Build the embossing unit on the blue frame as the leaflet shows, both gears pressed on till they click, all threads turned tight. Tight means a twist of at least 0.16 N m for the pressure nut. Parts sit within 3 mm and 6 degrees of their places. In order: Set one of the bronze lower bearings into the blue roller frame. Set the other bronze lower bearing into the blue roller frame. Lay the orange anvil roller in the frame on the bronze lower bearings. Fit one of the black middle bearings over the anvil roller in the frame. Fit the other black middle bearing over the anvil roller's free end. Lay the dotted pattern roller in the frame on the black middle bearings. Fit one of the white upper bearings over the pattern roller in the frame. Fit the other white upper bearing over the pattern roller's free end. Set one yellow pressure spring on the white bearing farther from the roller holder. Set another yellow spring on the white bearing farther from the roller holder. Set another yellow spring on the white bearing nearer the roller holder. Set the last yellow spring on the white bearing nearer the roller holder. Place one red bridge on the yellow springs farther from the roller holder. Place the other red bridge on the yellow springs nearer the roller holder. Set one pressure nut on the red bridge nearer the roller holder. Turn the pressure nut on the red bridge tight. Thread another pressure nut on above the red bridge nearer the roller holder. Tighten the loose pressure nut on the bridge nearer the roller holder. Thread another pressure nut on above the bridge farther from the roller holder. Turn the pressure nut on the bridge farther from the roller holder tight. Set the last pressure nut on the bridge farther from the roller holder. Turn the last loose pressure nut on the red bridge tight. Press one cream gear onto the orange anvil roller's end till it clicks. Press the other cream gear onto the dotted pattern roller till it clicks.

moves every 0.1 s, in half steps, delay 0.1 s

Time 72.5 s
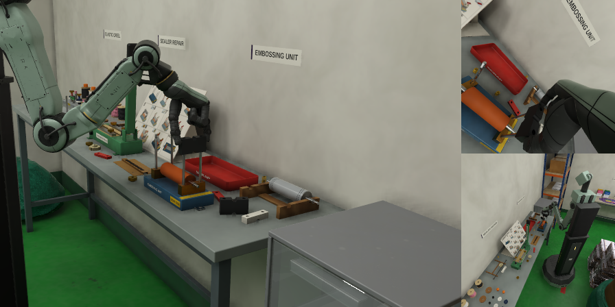C515 R475585594513597480583501556048t520511649i519603650m508554576r487551568e380583590

R500508500
hold
hold
R500500498509500504500
R503502497518500510500
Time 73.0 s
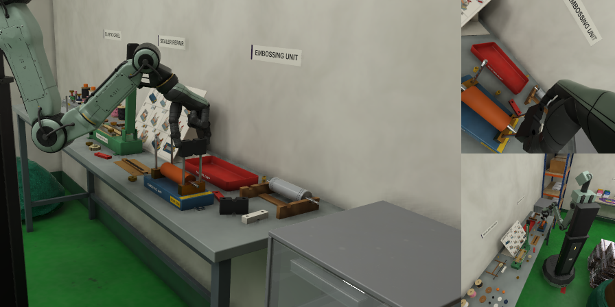C515 R475586594512597481583501556048t519511649i519603650m508554576r487551568e378583590

R505502495523500515500
R505504495527500518500
R503504495529500518500
R503504495527500518500
R503506495526500520500
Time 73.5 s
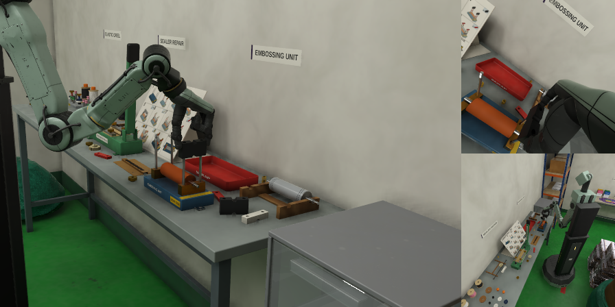C515 R475587593497600504583500556048t519511649i519603650m508554576r487551568e385581585

R503508495528500520500
R501518494525500516500
R501530496518500512500
R500550498511500506500
R500566500505500503500
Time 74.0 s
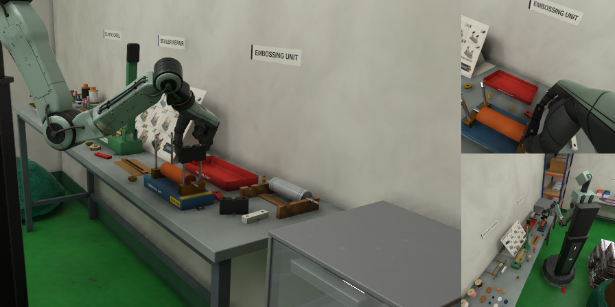C515 R475592593483595525583500556048t519511649i519603650m508554576r487551568e390578580

R498566500
R498558500
R500540500
R500524502t502532495i504467496r500501500
R500512502t500511500i501489500r500501500
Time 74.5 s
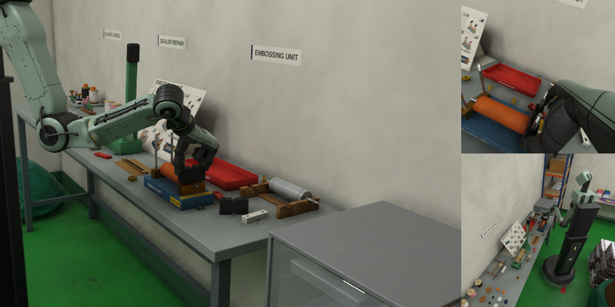C515 R475607593482595526583500556048t519511649i519603650m508554576r487551568e385580581

Rt500499500i500501500r500499500
Rr500499500
Ri500501500
Rt501500500
Rt500498500i500502500
Rt500493500i500506500m500499504r500499503
Rt500490500i501510500m500498508r500499506
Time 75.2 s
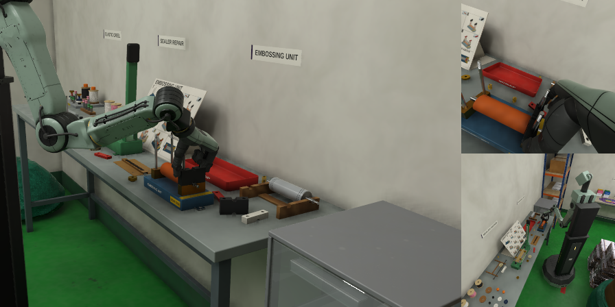C515 R475608593482595526583500556053t520508649i519606650m508554576r487551568e385581582

Rt500491500i500510500m500498509r500499508
Rt500496500i500504500m500500507r500499507
Rm500501506r500499506
Ri500497500
hold
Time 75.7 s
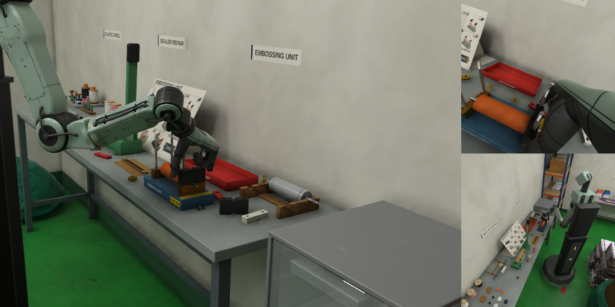C515 R475608593482595526583500556067t519498649i519616650m508552587r487549578e385581582

hold
hold
R506470491
R512440484
R514420483498502500500
R513410486496502499500
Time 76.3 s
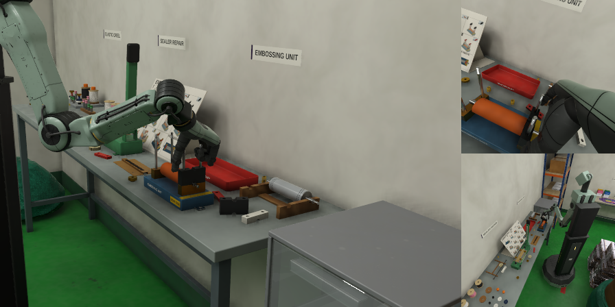C515 R476601591482595526583500556066t519498649i519614650m508553589r487548579e388579580

R505412505490508498500
R496424528484514497500
R484432546481520492500
R480436557481524486500
R486444565483526482500
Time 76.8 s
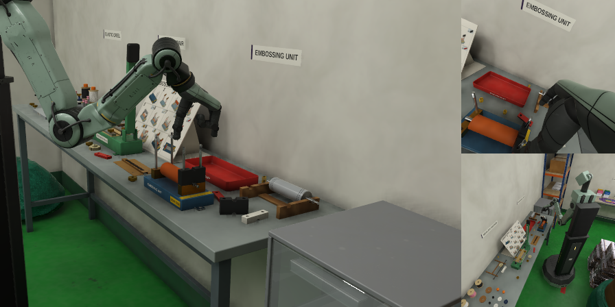C515 R477579594489598517589502546066t519498649i519614650m508553589r487548579e394577582

R498448567488528481500
R510454570492526478500
R517458571493522474500
R513462562497518475500
R506466546498514479500
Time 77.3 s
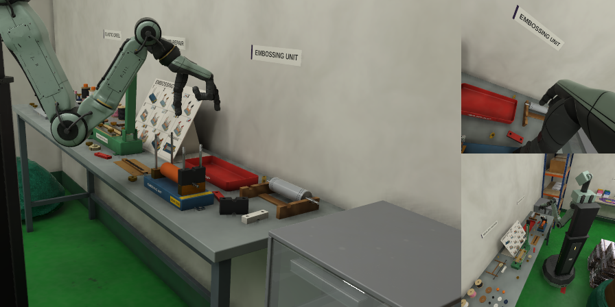C515 R478565613512599505597487523066t519498649i519614650m508553589r487548579e390579594

R503480523501508488500
R503494507
hold
hold
hold
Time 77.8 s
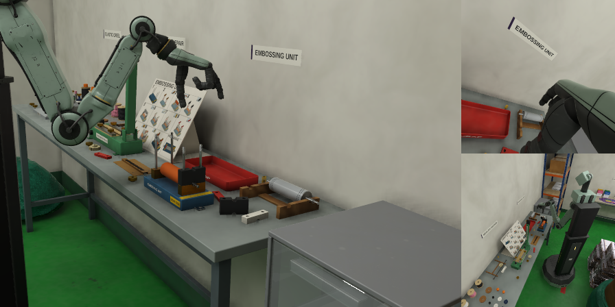C515 R480560619522597504596478516066t519498649i519614650m508553589r487548579e388580598

B500500496
B500500489
B500500481
B500500473
R498500498 B500500466
